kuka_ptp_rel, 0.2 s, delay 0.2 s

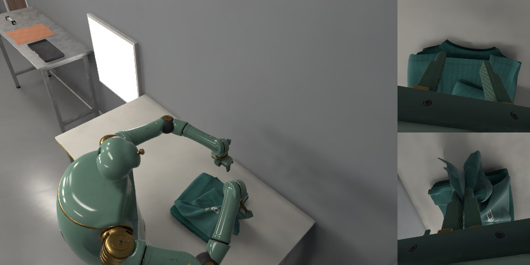R joints 77 19 -54 89 110 -130 -21, 549 -84 311, 23 15 -96, -80 -54 -27, 5. L joints 87 35 -91 76 96 -94 -74, 608 268 191, 25 17 -95, 56 -83 0, 51. Torso joints 384. Base. Camera 146 -790 1496, 20 70 -68, 97 -23 5

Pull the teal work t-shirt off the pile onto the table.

R: PTP_REL {A1 0.27, A2 -2.54, A3 -0.04, A4 -2.34, A5 -0.87, A6 -0.03, A7 -1.23}
R: GRIP(1.8)
L: PTP_REL {A1 -0.13, A2 -0.05, A3 0.09, A4 -0.45, A5 -0.02, A6 0.22, A7 -0.47}
SET_base({forward 0.1, left 0.1, turn_left -1.38})
